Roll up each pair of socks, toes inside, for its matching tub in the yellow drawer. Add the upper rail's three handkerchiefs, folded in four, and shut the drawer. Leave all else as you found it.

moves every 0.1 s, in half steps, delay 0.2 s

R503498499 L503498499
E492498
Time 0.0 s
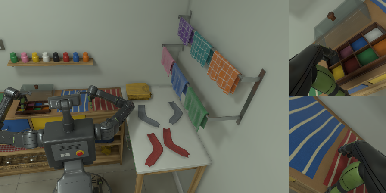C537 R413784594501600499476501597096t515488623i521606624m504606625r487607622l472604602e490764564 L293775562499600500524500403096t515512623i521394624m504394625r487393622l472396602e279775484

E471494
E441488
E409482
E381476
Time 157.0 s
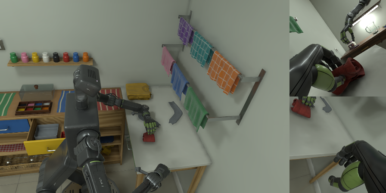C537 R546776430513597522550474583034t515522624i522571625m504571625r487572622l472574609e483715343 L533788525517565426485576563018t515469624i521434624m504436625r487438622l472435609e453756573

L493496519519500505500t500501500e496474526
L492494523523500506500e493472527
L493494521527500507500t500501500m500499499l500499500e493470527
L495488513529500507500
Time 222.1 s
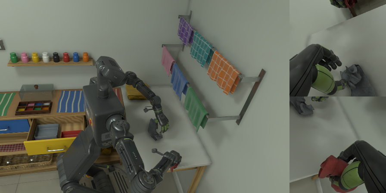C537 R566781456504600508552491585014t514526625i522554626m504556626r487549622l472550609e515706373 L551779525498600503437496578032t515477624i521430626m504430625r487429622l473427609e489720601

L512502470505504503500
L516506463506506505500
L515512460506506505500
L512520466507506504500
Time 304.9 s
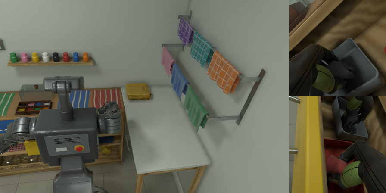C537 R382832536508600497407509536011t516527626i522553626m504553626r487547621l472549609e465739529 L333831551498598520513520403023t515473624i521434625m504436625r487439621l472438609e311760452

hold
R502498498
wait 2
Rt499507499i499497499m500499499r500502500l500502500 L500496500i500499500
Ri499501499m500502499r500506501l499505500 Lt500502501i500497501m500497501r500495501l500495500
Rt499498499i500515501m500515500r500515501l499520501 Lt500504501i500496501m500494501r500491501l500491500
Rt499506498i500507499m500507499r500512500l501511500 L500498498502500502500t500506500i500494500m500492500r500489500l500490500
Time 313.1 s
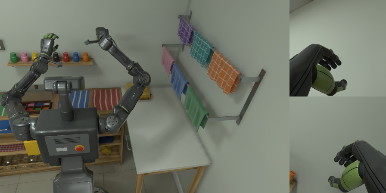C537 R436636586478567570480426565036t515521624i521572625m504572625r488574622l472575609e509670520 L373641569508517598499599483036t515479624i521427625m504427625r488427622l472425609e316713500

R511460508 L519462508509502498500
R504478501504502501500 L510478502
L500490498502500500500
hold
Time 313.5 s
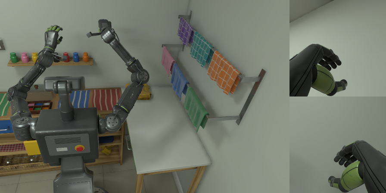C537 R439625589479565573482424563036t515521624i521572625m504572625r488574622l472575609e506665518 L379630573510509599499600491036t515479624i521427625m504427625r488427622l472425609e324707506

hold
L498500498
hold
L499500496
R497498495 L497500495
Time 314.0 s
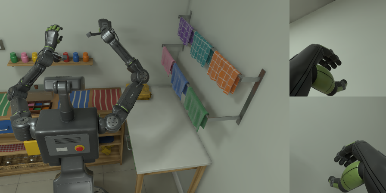C537 R439625589479564574483423562036t515521624i521572625m504572625r488574622l472575609e506665518 L378630573509509599499600491036t515479624i521427625m504427625r488427622l472425609e324707506

hold
hold
hold
hold
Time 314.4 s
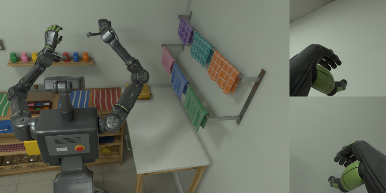C537 R439625589479564574483423562036t515521624i521572625m504572625r488574622l472575609e506665518 L378630573509509599499600491036t515479624i521427625m504427625r488427622l472425609e324707506

R500494498 L499492496
R500480498e500482500 L499480496e500482500
R499462496e500464500 L499464496e500466500
R499452496e500456500 L499454496e500456500
R499456496e498460502 L500456498e500460500
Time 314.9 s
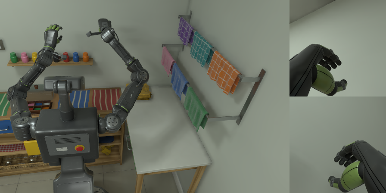C537 R439624589479564574482423562036t515521624i521572625m504572625r488574622l472575609e506663518 L378629573509509599499600491036t515479624i521427625m504428625r488427622l472425609e324705506

R501466496e502466502 L500464498e500466500
R500482498e502482502 Le500484500
R500494498
hold
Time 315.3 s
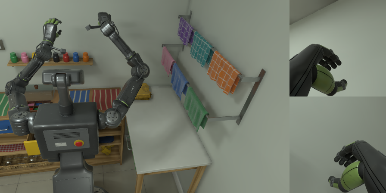C537 R439615588479564574482423562036t515521624i521572625m504572625r488574622l472575609e506654518 L378619573509509599499600491036t515479624i521427625m504428625r488427622l472425609e324696506

L499494496
hold
hold
B501500497
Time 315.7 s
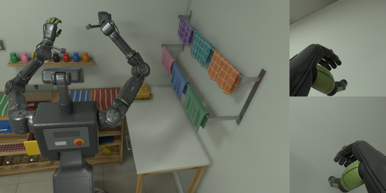C537 R439614589479564574483423562036t515521624i521572625m504572625r488574622l472575609e506653518 L378619573509509599499600491036t515479624i521427625m504428625r488427622l472425609e324696506

B502500491
B504500484
B505500477
B507500470
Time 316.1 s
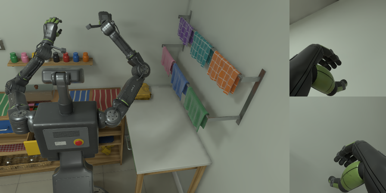C537 R440614589480564574483423562036t515521624i521572625m504572625r488574622l472575609e507653518 L379619573511509599499600491036t515479624i521427625m504428625r488427622l472425609e324696507

B508500463
B510500457
B511499451
B513499445
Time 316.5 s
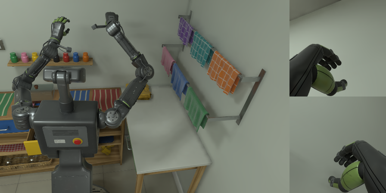C537 R453614589487564575489423563036t515521624i521572625m504572625r488574622l472575609e513653513 L391619579519509598498600491036t515479624i521427625m504428625r488427622l472425609e330696518

B514499439
B515500435
B516499431
B517499427
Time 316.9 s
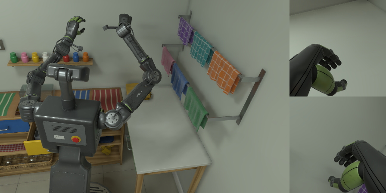C537 R477614587499564577499423564036t515521624i521572625m504572625r488574622l472575609e524653502 L414619588535509593497600492036t515479624i521427625m504428625r488427622l472425609e344696538

B517499423
B517499421
B518499419
B519499417
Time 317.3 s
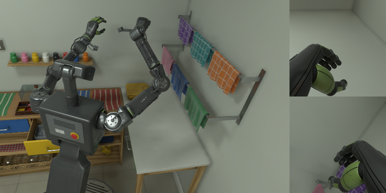C537 R508614579516564575513423563036t515521624i521572625m504572625r488574622l472575609e534653485 L446619593555509583495600493036t515479624i521427625m504428625r488427622l472425609e367696559

B519499416
B519498417
B519498417
B519499418
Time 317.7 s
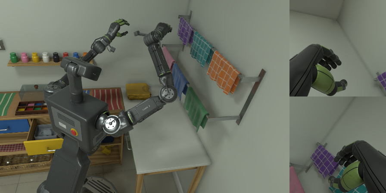C537 R539614561534564568529423557036t515521624i521572625m504572625r488574622l472575609e542653463 L484619590574509567493600494036t515479624i521427625m504428625r488427622l472425609e399696577

B518499420
B518499422
B517499425
B516499429
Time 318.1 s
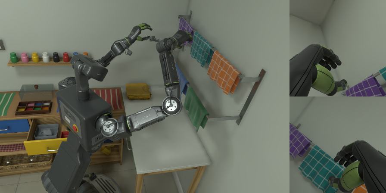C537 R566614536550564558542423549036t515521624i521572625m504572625r488574622l472575609e544653440 L519619578588509547492600496036t515479624i521427625m504428625r488427622l472425609e433696586

B515499433
B514499437
B513500442
B512500448
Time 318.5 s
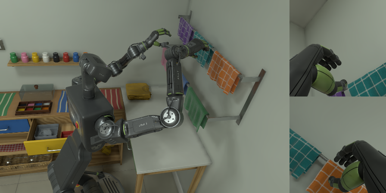C537 R583614509562564546552423538036t515521624i521572625m504572625r488574622l472575609e541653421 L546619560596509526491600498036t515479624i521427625m504428625r488427622l472425609e465696587

B511500454
B509499460
B507500467
B506500474
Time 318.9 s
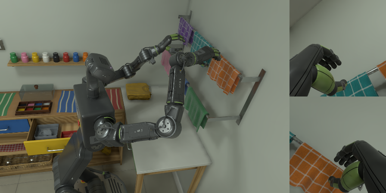C537 R591614487568564535557423529036t515521624i521572625m504572625r488574622l472575609e536653407 L564619543599509510491600499036t515479624i521427625m504428625r488427622l472425609e488696583

B505500480
B503500487
hold
hold
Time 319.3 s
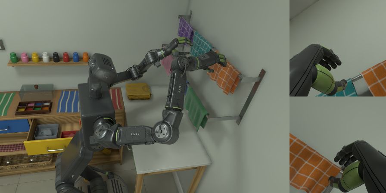C537 R595614475571564529559423524036t515521624i521572625m504572625r488574622l472575609e532653400 L572619533600509502491600500036t515479624i521427625m504428625r488427622l472425609e499696580

hold
hold
hold
hold
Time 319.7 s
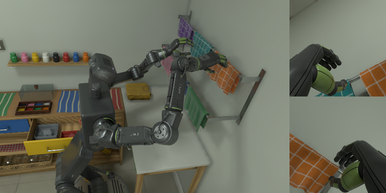C537 R595614474571564528560423524036t515521624i521572625m504572625r488574622l472575609e532653399 L572619532600509501491600500036t515479624i521427625m504428625r488427622l472425609e500696579

R501498498499500504500 L508496494499500502500
R503496497497502510500 L518494489501500504500
R508494494494502515500 L532494484500500508500
R516494494493502517500 L543492481499498510500
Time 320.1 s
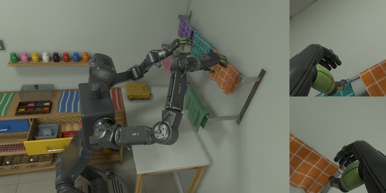C537 R595614474570565528561424524036t515521624i521572625m504572625r488574622l472575609e532653399 L573619532600509501491600500036t515479624i521427625m504428625r488427622l472425609e501695579

R522496496493502517500 L547492481500498508500
R526496497493502517500 L549494481500500508500
R529496500495502515500 L548496485500500506500
R534496504497502512500 L547496489501500504500
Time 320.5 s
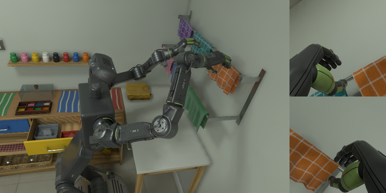C537 R599614472562575524570433526036t515521624i521572625m504572625r488574622l472575609e531649405 L583618528599516502484599500036t515479624i521427625m504428625r488427622l472425609e505691573

R537496509496500505500 L548498493499500504500
R539498509498500501500 L549500496e512484474
R539502509 L542502498
R536504511 L533504501
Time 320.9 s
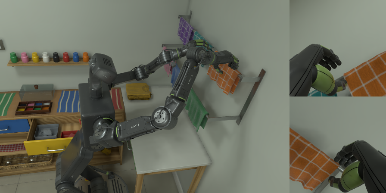C537 R607614473555581521576441528036t515521624i521572625m504572625r488574622l472575609e531646414 L594618525598521502479598500036t515479624i521427625m504428625r488427622l472425609e508687566

R528502510 L523504501
R519500508 L514504502
R507498504
hold
